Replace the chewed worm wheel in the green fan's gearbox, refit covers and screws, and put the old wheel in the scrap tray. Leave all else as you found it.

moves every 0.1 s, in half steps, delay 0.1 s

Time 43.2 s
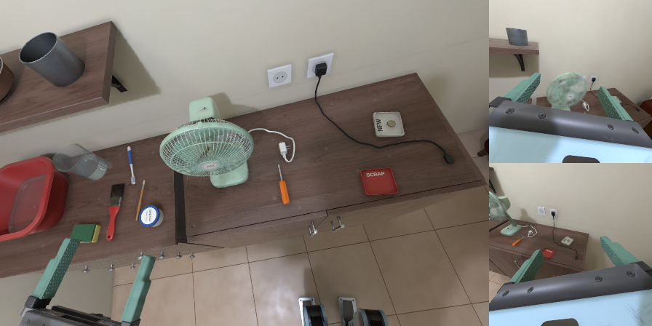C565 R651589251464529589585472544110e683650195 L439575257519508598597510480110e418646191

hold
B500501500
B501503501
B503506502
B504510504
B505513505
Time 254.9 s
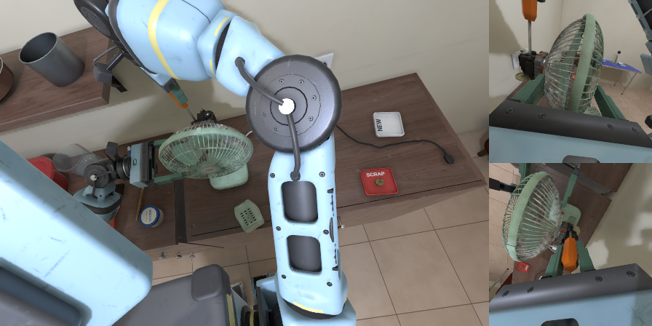C565 R445597340499600503439497579025e506554293 L436628315599507514514503401094e347656246

R500514502498596502500e496490490
R500514502498550502500
hold
hold
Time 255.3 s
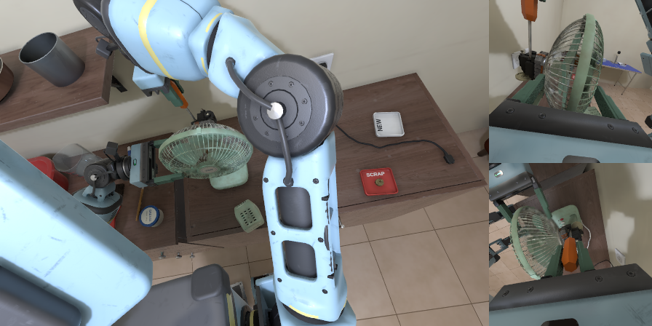C565 R445597340499600504498496600025e505551291 L436628315599507514514502401094e347656246

hold
R500508502498478498500
R500504504498452498500
R500504504498422498500
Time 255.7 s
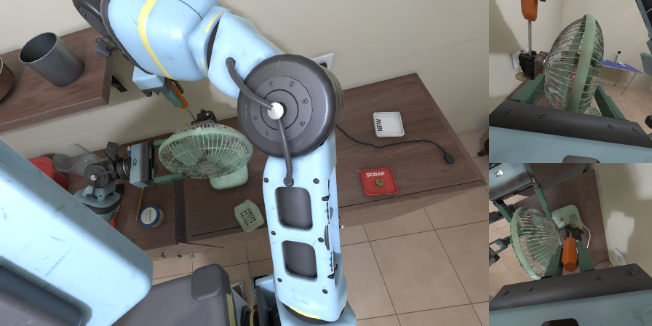C565 R444597340500600504491496600025e505551291 L436628315599507514514502401094e347656246

R500504502498398498500e504514512
R500504502500388496500
R498502502500386496500
R498504502498386496500e502520512
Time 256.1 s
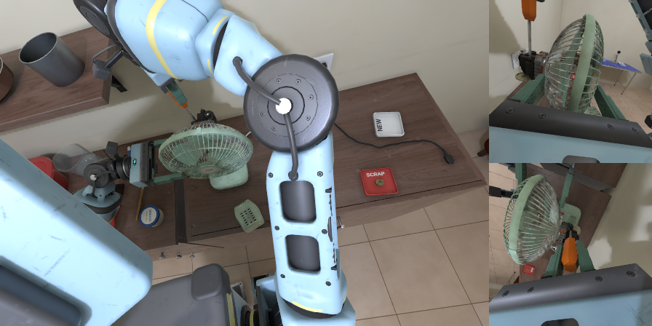C565 R444597340500600503429498570025e506555294 L436627315599507514514503401094e347655246

R500504502498384498500
R500504502500384498500e506516510
R498504500500386498500
R498504500500386496500e502516510
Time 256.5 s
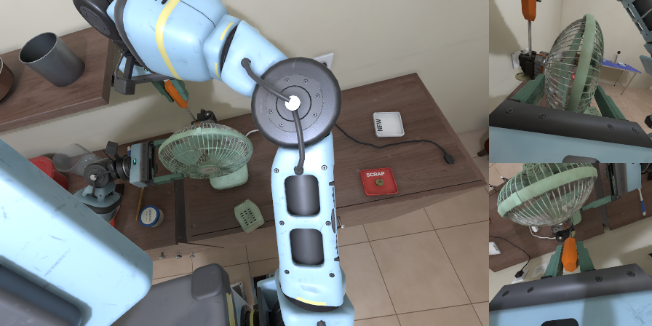C565 R444597340500600503400500490025e506559296 L436627315599507514514502401094e347656246

R498504502498386496500
R498504502498386496500e500514508
R498504500498384498500
R498504500498384498500
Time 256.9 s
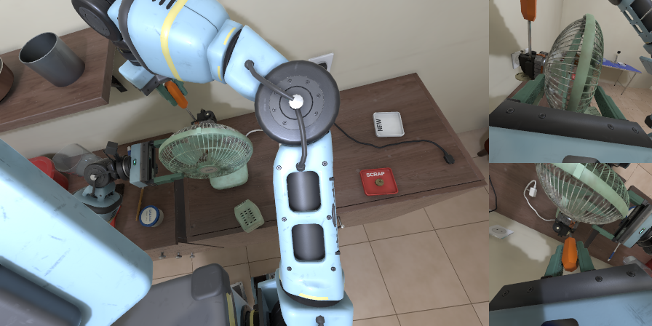C565 R444597340500600503443503418025e506562298 L436627315599507514514502401094e347655246

R498504500498384498500e502514506
R498504500498386498500
R500504500498386498500
R500504500498386498500e504512506
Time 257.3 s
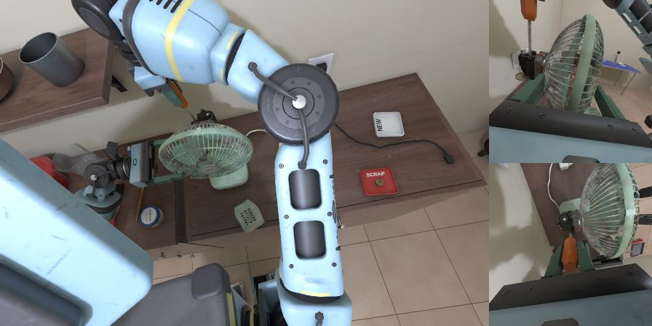C565 R444597340500600503527503404025e506565300 L436628315599507514514502401094e347656246

R500504500498384498500
R500504500500384498500e502510506
R500504500498386498500
R498504500498386496500
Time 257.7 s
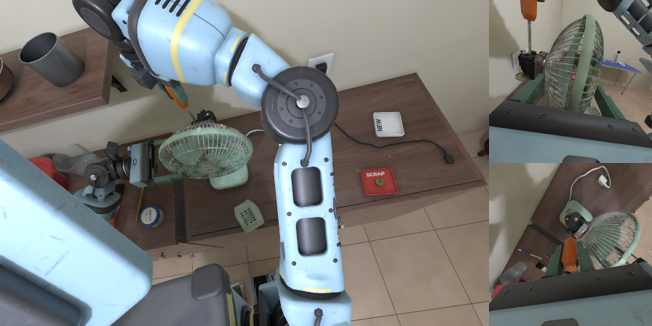C565 R444597340500600503591502459025e507567301 L436628315599507514514502401094e347656246

R498504500500396496500e500506502
R500510500500456500500e508490496
R500514500500524502500e510488494
R498514500498574502500e504490494
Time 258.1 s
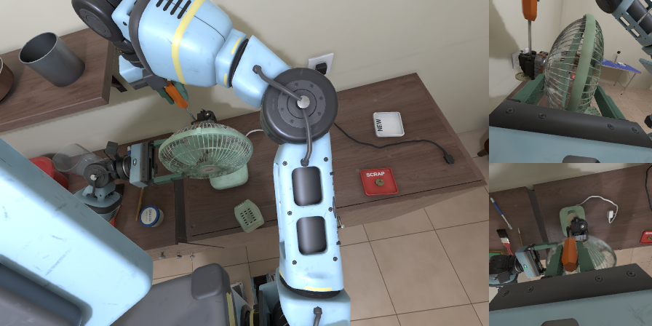C565 R445597340500600504598499522025e507568301 L436628315599507514514502401094e347656246

R498514500498604504500e502490496
R498514502498614504500e502494496
R498514502498616504500e500494496
R498514502498616504500e500494496
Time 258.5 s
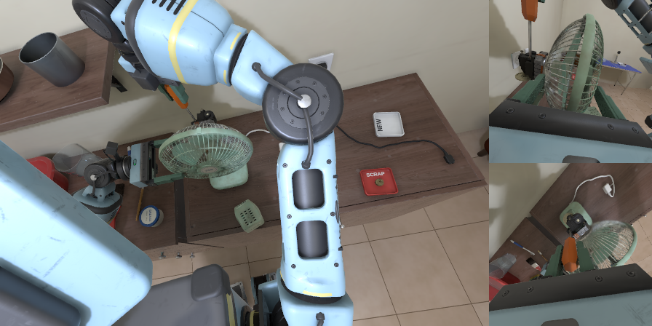C565 R444597340500600504590502456025e507565300 L436628315599507514514502401094e347656246

R498514502498616504500e500492496
R498514502498616504500e500492496
R498514502498618504500e500490494
R498514502498618504500e498490494
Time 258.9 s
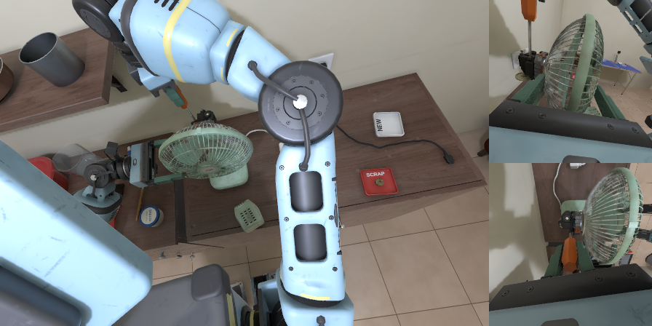C565 R444597340500600504525504403025e507562298 L436628315599507514514503401094e347655246

R498514502498616504500e500492494
R500514502498616504500e500490494
R500514502500616504500e500490494
R500514502500612504500e502496498
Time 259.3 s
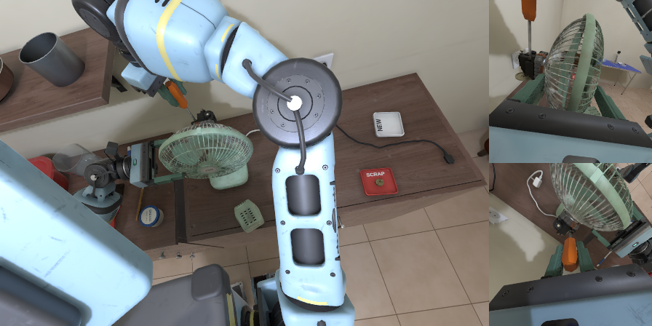C565 R444597340500600504443503418025e506559296 L436628315599507514514502401094e347656246

R500514502498608504500e502498498
R500514502498610504500e500492494
R500514502500614504500e498488492
R500514502500616504500e498486490
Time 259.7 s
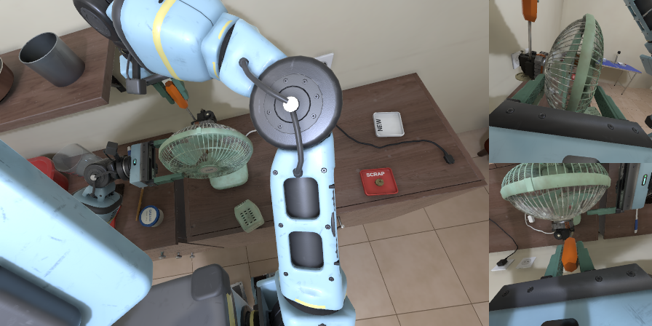C565 R444597340500600504401500486025e506556295 L436627315599507514514502401094e347656246

R500514502498618504500e496486490
R500514502498618504500e496486490
R500514500500616504500e494486492
R500514500500616504500e494484488
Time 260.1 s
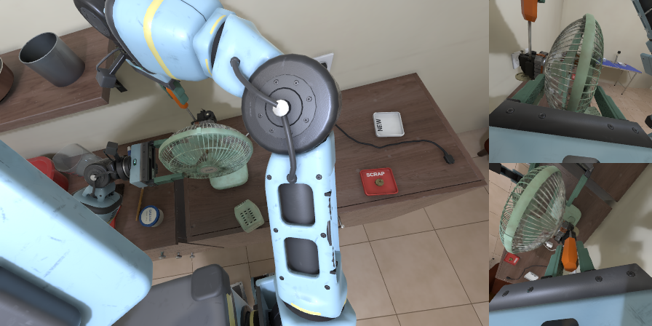C565 R445597340499600503425497566025e505552292 L436627315599507514514503401094e347656246

R500514502498614504500e490484486
R500514502498578502500
R500514502498532500500
hold
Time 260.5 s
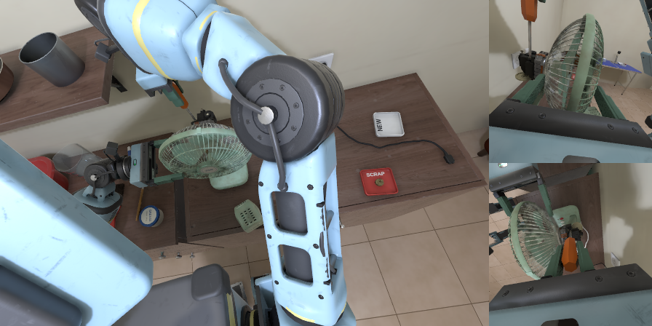C565 R445597340499600503490497599025e504549289 L436628315599507514514502401094e347656246

hold
R500508502500480498500
R500504502500452498500
R500504502498424498500
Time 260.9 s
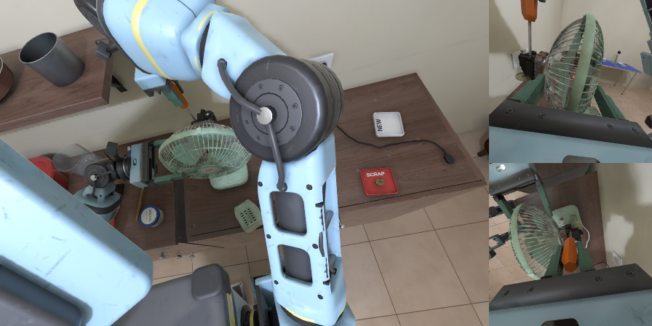C565 R444597340500600503486496599025e503549290 L436628315599507514514502401094e347656246

R500504502498400496500
R500504502498390496500
R500504502498388496500e504518514
R500504502498388498500
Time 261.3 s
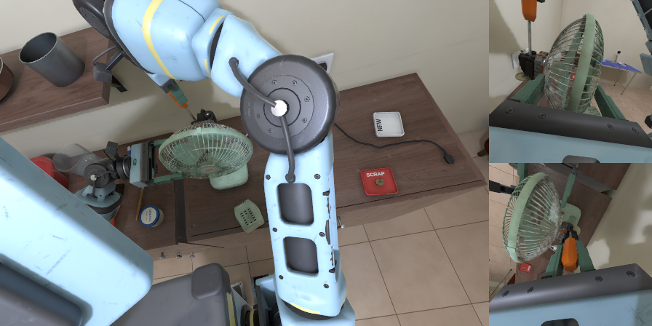C565 R444597340500600503426498567025e505554293 L436628315599507514514502401094e347656246

R498504502500388498500
R498504502500388498500e506516510
R498504502500388496500
R498504502498388496500
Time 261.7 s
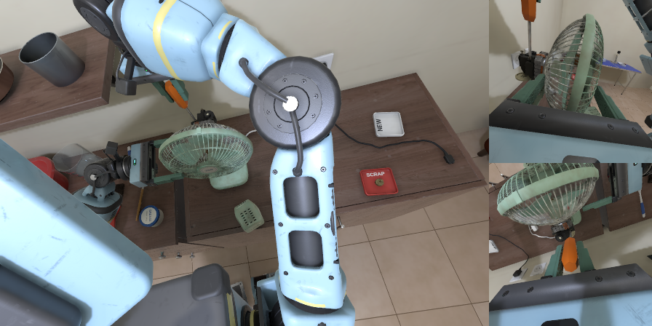C565 R444597340500600503403501477025e506558296 L436627315599507514514502401094e347656246

R498504502498388498500e502516510
R500504500498388498500
R498504500500388498500
R498504500500386498500e504514508
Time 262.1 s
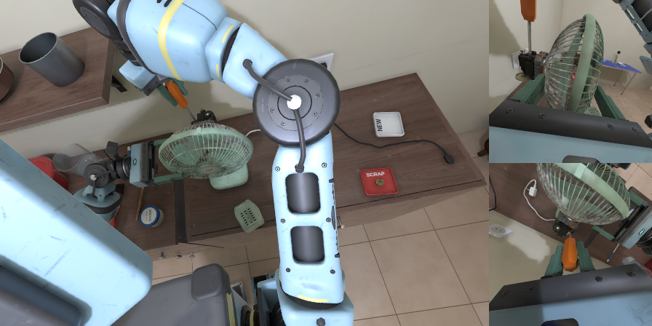C565 R444597340500600503444503417025e506561298 L436627315599507514514502401094e347655246

R498504500498386498500
R498504500498388498500e502512506
R500504500498388498500
R500504500498388498500
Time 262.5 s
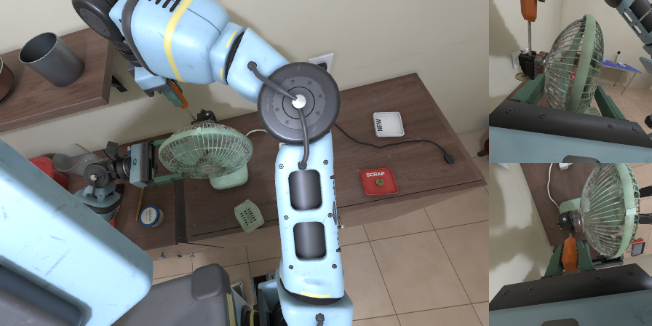C565 R444597340500600503526503404025e507563299 L436627315599507514514502401094e347656246

R500504500498388498500e504514506
R498504500498388496500
R498504500500386496500
R500504500498386498500e502508504
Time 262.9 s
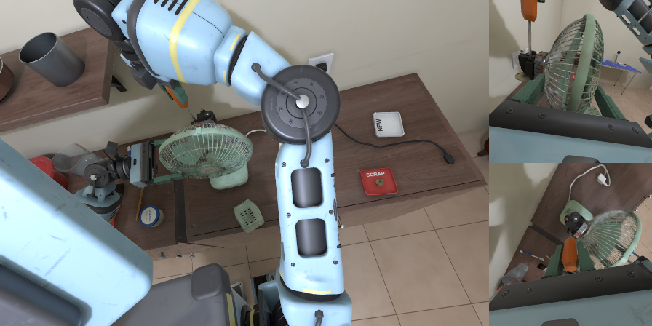C565 R444597340500600503590501456025e507566301 L436628315599507514514502401094e347656246

R500506500498400498500
R500510500500458500500
R498514500500524502500
R498516500498576504500
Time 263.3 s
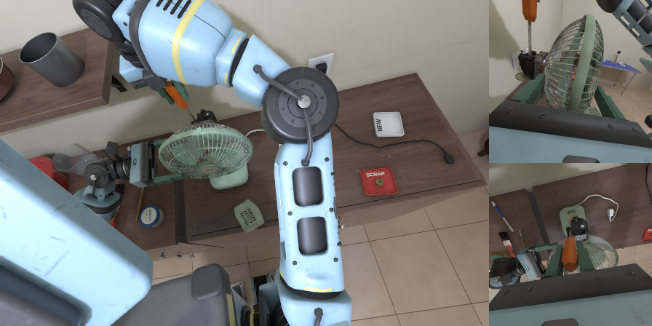C565 R445597340500600504598499518025e507568301 L436628315599507514514502401094e347656246

R498516500498604504500e502494498
R498516502498614504500e502492496
R498516502498616504500e500496498
R498516502498616504500e498494498
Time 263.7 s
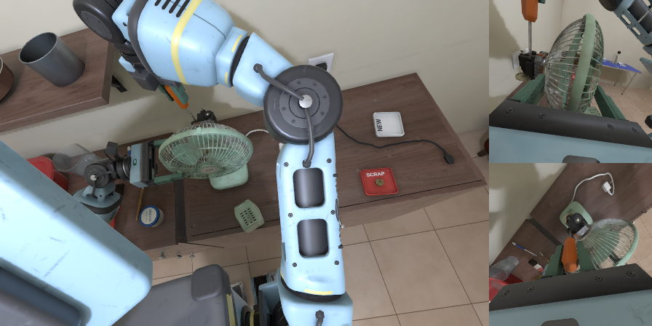C565 R444597340500600505588502452025e508566300 L436628315599507514514502401094e347656246

R498516502498616504500e500492496
R498516502498618504500e500492496
R498516502498618504500e500494496
R498516502498616504500e500494496
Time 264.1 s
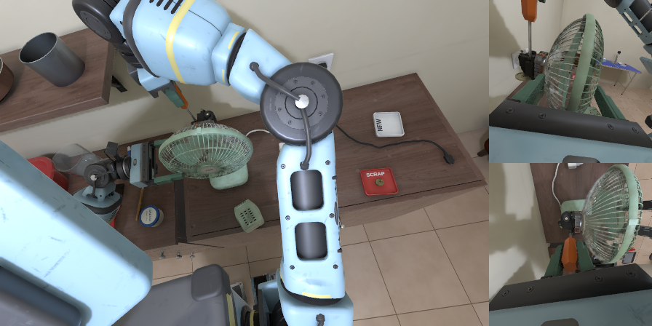C565 R444597340500600504521504402025e507563299 L436628315599507514514503401094e347656246

R500516502498616506500e502494498
R500516502498616506500e502490496
R500516502498616504500e500490494
R498516502498618504500e498490494
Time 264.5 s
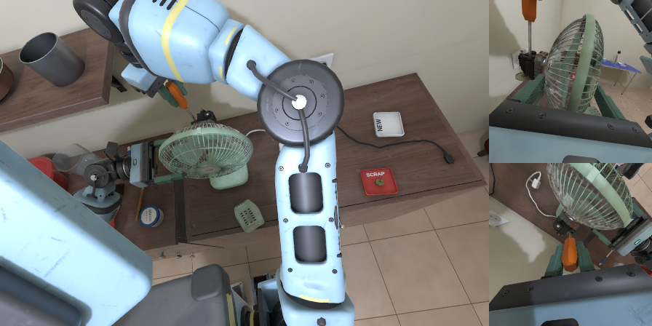C565 R444597340499600504439503421025e507560297 L436628315599507514514503401094e347656246

R500516502498616504500e498490494
R500516502498612504500e500498498
R500516502498608504500e500498500
R500516502498610504500e500492496
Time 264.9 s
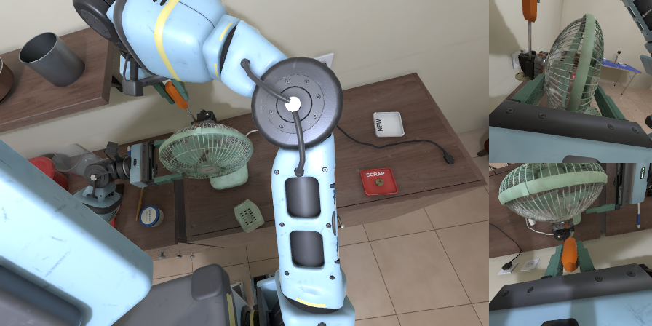C565 R444597340500600504400500493025e507558296 L436628315599507514514502401094e347656246

R500516502498614504500e498488492
R500516502500616504500e498488492
R500516500500618504500e498488492
R500516502498618504500e496486490
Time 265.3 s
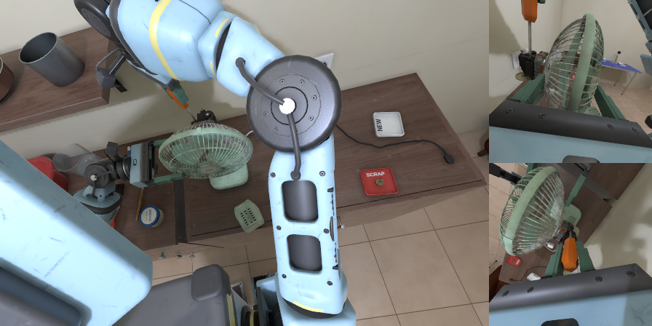C565 R445597340500600504428497569025e506555294 L436628315599507514514502401094e347656246

R500514502498614504500e494486490
R500514502498578502500e496492494
R500514502498532500500
hold
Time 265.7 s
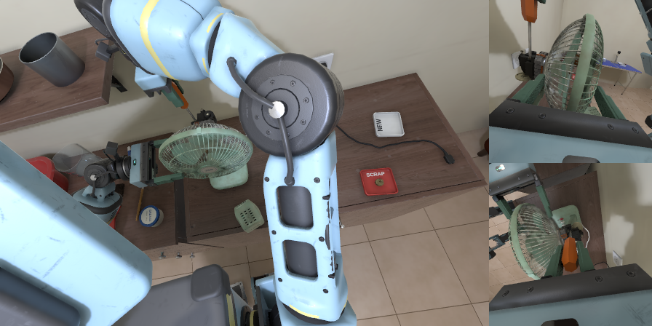C565 R445597340499600503494496600025e505551291 L436627315599507514514503401094e347655246

hold
R500510502500480498500e506516512
R500504502500452498500e508524518
R500504504498422498500
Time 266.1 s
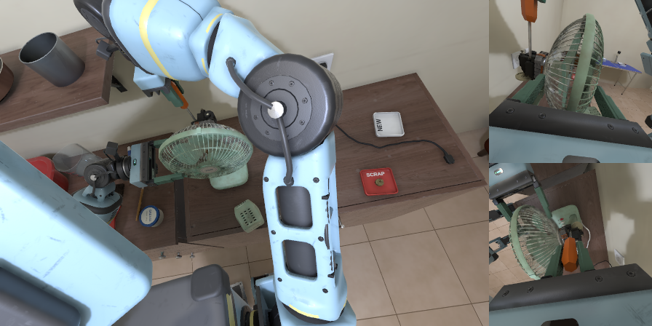C565 R444597340500600504490496599025e505552292 L436628315599507514514502401094e347656246

R500504502498400498500
R500504502498388498500e504514510
R498504502498386496500
R498504502500390496500e500510506
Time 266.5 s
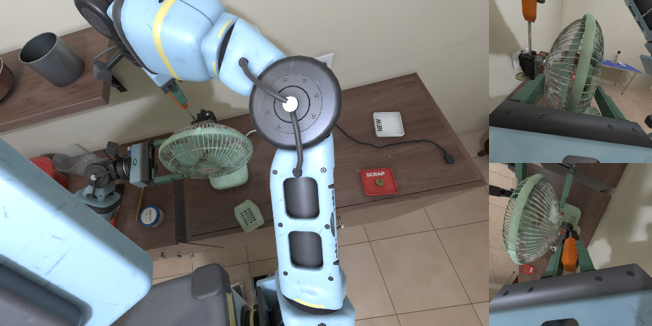C565 R445597340499600503428498569025e506557295 L436628315599507514514503401094e347656246

R498504502500394498500
R500504502500392498500e504512508
R498504502500388498500
R498504500498386496500
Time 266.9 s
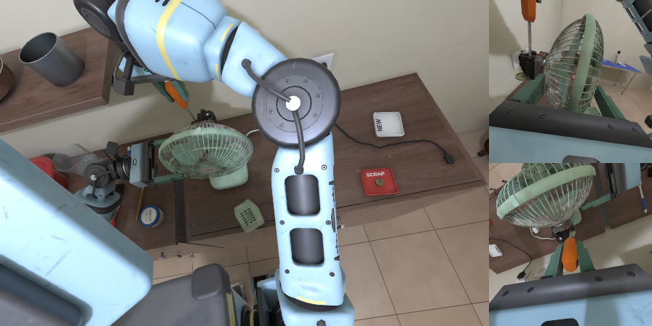C565 R444597340500600503400500493025e506559297 L436628315599507514514502401094e347656246

R498504500498386496500e500514508
R498504500498386498500
R500504500498386498500
R498504500498386498500e500514508
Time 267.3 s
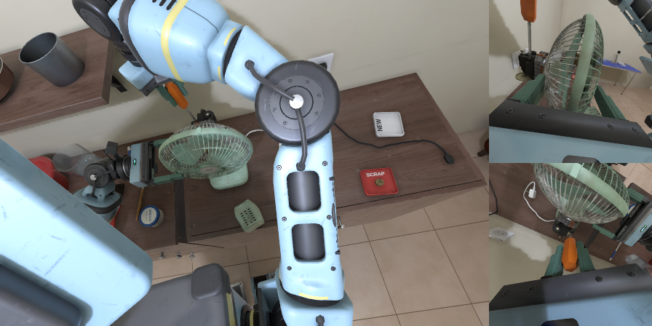C565 R444597340500600503440503420025e506562299 L436627315599507514514503401094e347655246

R498504500498386498500
R498504500500386498500e502510506
R498504500498386498500
R498504500498386498500
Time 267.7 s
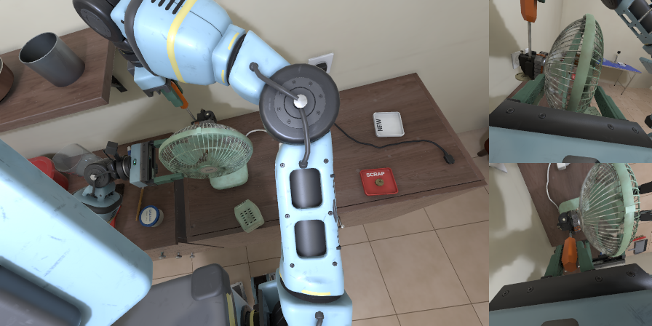C565 R444597340500600503522503403025e507565300 L436627315599507514514502401094e347655246

R500504500498384498500e502512506
R500504500498384498500
R500504500500386498500
R498504500500386496500e500512504
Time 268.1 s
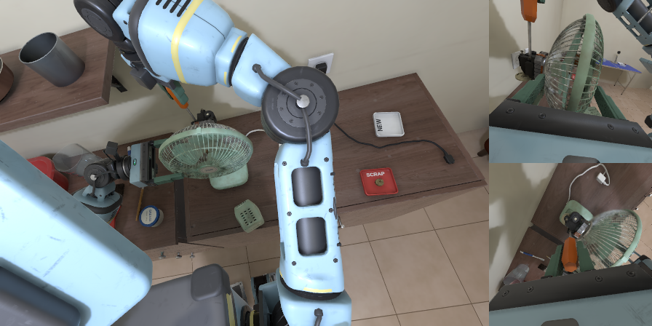C565 R444597340500600503589502455025e507568301 L436627315599507514514502401094e347655246

R500504500498390496500
R500508500498442498500
R500514500498512502500
R498516498500568504500
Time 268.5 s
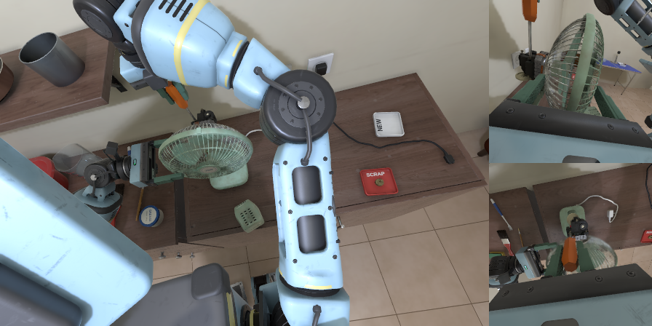C565 R444597340500600504597499522025e506570302 L436628315599507514514502401094e347656246

R498516500498600504500
R498516502498612504500
R498516502496616504500e500494498
R498516502498618504500e502490496
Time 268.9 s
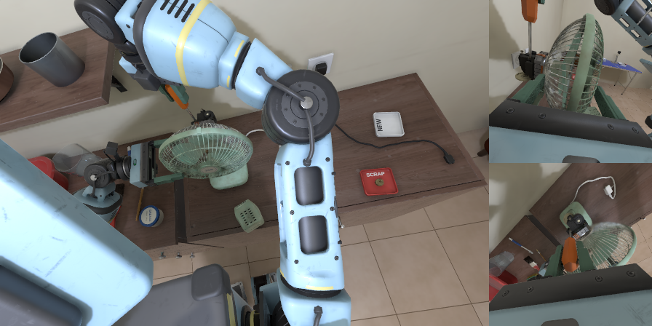C565 R445597340500600504591502460025e507570302 L436628315599507514514502401094e347656246

R498516502498616504500e502496498
R498516502498616504500e502496498
R498516502498618504500e500494498
R498516502498616504500e500494498
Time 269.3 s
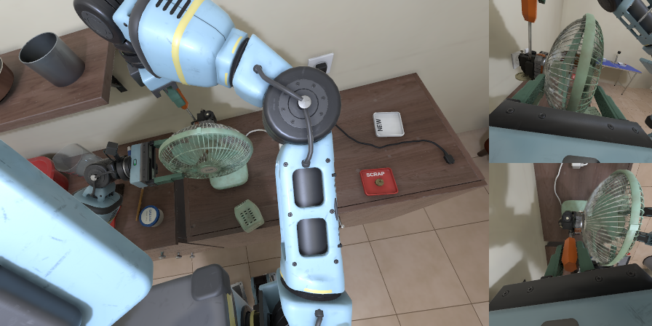C565 R444597340500600504529504404025e507567301 L436628315599507514514502401094e347656246

R498516502498616504500e500496498
R498516502498618504500e502494496
R500516502498616504500e500494498
R500516502498616504500e504494496
